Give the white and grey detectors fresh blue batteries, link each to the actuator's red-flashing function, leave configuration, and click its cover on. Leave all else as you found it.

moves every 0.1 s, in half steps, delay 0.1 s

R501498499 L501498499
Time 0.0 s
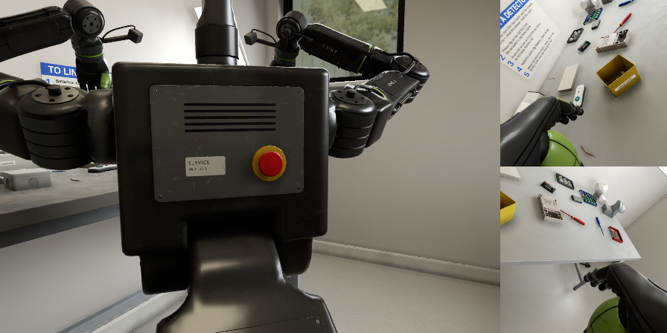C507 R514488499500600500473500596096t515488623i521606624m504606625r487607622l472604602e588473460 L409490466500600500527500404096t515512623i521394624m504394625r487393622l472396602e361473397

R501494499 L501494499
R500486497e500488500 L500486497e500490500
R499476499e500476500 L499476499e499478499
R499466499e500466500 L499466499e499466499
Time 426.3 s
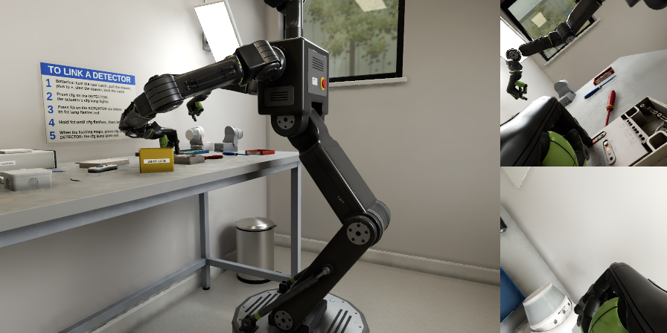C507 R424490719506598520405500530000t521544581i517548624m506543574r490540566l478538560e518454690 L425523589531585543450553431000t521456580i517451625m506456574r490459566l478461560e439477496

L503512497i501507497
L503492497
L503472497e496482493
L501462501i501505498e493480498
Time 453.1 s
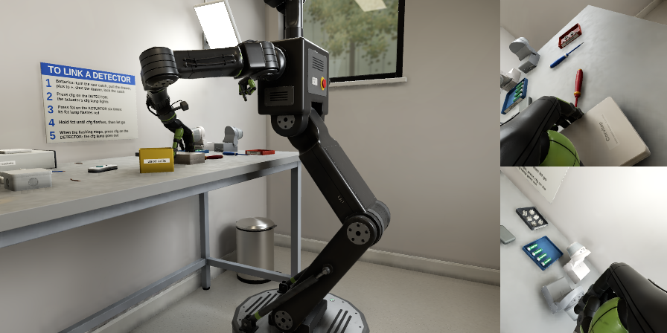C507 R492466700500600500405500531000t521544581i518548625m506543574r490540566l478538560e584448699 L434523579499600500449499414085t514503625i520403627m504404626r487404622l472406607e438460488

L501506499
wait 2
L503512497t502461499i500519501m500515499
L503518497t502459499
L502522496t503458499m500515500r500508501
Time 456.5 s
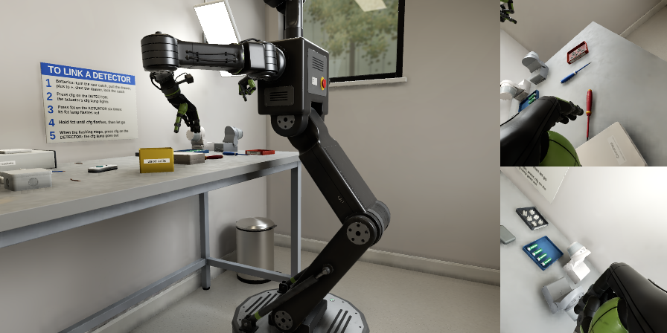C507 R492466700500600500405500531000t521544581i518548625m506543574r490540566l478538560e584448699 L440499575499600499450498414096t515512623i521395624m504394625r488393621l472396602e441452483

L543440475
L530456482
L516476490500500497500
hold
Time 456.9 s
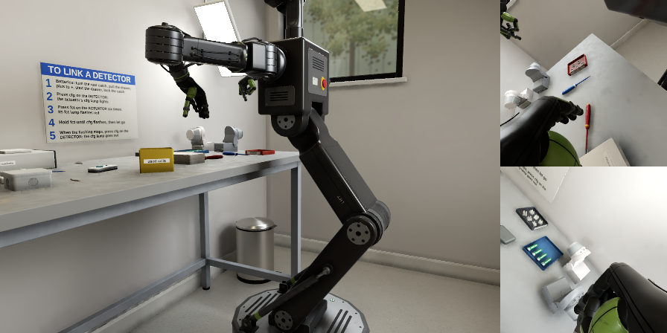C507 R492466700500600500405500531000t521544581i518548625m506543574r490540566l478538560e584448699 L449487570498600499450498414096t515512623i521394624m504394625r488393621l472396602e444448478

hold
hold
hold
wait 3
Rt499500507i499509502m500500504r500500501
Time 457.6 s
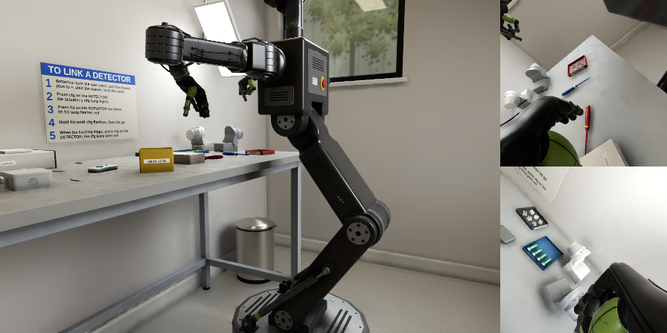C507 R492466700500600500405500531000t521544581i518548625m506543574r490540566l478538560e584448699 L449487570499600499450499414096t515512623i521394624m504394625r488393621l472396602e445448477

Rt498492529i499527505m499504521r500498513l500499505
Rt495467542i501546502m498526542r499510538l500501526
Rt495449533i503544498m498549543r497546553l497525546
Rt497455514i503526497m499556527r498564539l493559538
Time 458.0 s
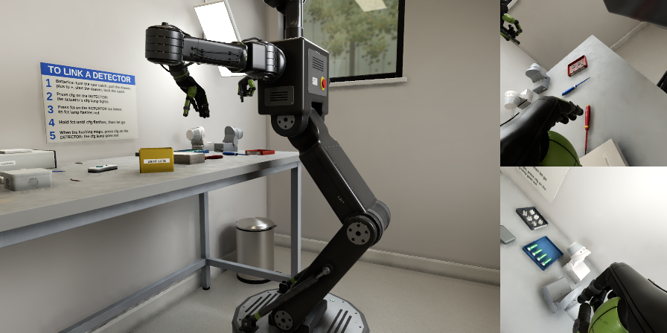C507 R492466700500600500405500531028t518526618i517583629m505556609r489542595l479536578e584448699 L449487570499600499450499414096t515512623i521394624m504394625r488393621l472396602e445448477

Rt499476501i503515496r499554515l494559516
Rt499489498i502508498m500518500r500523501l498540495
Rr500510498
Rm500503500l501507496
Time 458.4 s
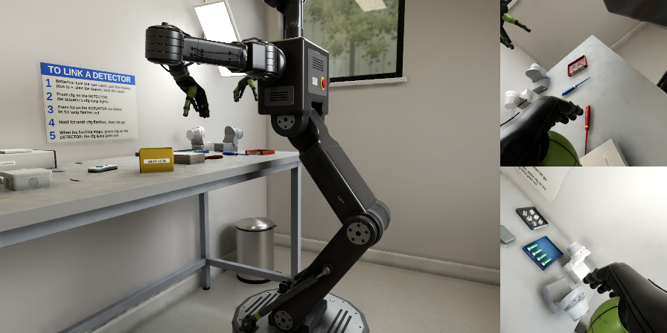C507 R492466700500600500405500531096t515491624i521604625m504603625r488602623l471598606e584448699 L449487570499600499450499414096t515512623i521394624m504394625r488393621l472396602e445448477

Rl500504498
hold
hold
hold
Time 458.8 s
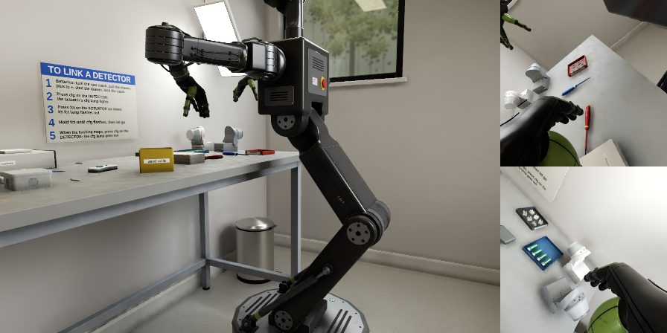C507 R492466700500600500405500531096t515488623i521606624m504607625r487607621l472604602e584448699 L449487570499600499450499414096t515512623i521394624m504394625r488393621l472396602e445448477

hold
hold
hold
hold
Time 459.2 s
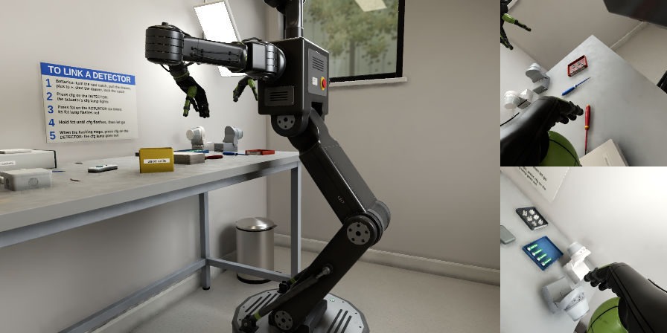C507 R492466700500600500405500531096t515488623i521606624m504607625r487607621l472604602e584448699 L449487570499600499450499414096t515512623i521394624m504394625r488393621l472396602e445448477

hold
hold
hold
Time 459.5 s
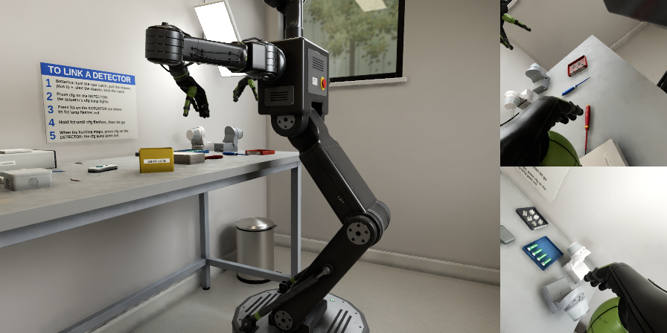C507 R492466700500600500405500531096t515488623i521606624m504607625r487607621l472604602e584448699 L449487570499600499450499414096t515512623i521394624m504394625r488393621l472396602e445448477

hold
hold
hold
hold
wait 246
done
